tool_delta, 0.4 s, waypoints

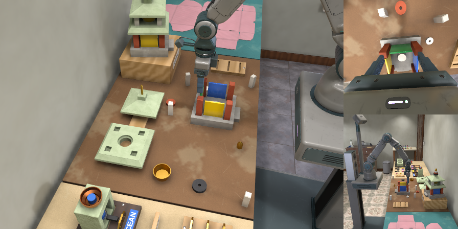R 109 724 865, 1 100 0, 22 0 98, 84. Base. Camera 873, 0 72 69, 100 0 0

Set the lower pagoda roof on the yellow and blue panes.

R606397508500500500500 B500500500
